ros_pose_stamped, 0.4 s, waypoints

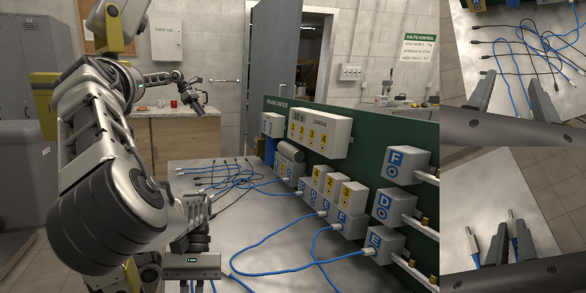R 211 -396 18, -13 -66 -74, -98 19 0, 12. L 337 406 286, 53 -24 -81, -41 -91 0, 46. Base. Camera 198 -696 445, 20 94 -29, 98 -20 1
right_pose: {position: {x: 0.2111, y: -0.3955, z: 0.0184}, orientation: {x: 0.594, y: -0.719, z: 0.230, w: 0.278}}
right_gripper: {position: 0.0124}
left_pose: {position: {x: 0.3373, y: 0.4056, z: 0.2863}, orientation: {x: 0.930, y: -0.201, z: 0.300, w: 0.066}}
left_gripper: {position: 0.0464}
base: {forward: 0.0000, left: 0.0000, turn_left: 0.000}

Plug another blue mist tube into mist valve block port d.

right_pose: {position: {x: 0.2348, y: -0.3581, z: 0.0712}, orientation: {x: 0.646, y: -0.673, z: 0.250, w: 0.259}}
right_gripper: {position: 0.0004}
left_pose: {position: {x: 0.3372, y: 0.4057, z: 0.2864}, orientation: {x: 0.930, y: -0.201, z: 0.300, w: 0.066}}
base: {forward: 0.0002, left: 0.0000, turn_left: 0.000}
